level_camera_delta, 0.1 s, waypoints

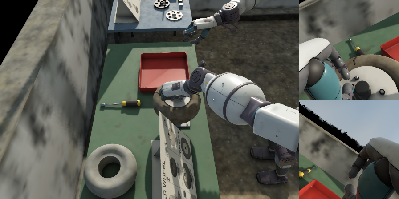R 172 781 971, -55 82 -13, -81 -57 -18, 5, tips 24 40 133, 26 77 135, 9 54 93. L 70 855 654, 2 98 21, 99 0 -11, 0, tips 24 -43 133, 27 -74 135, 8 -54 93. Base. Camera 1043, -4 80 60, 100 4 0

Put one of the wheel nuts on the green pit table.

R500500500501499500499t500500500i500500500m500500500 L500502500500500500499t500500500i500500500m500500501 B501500500
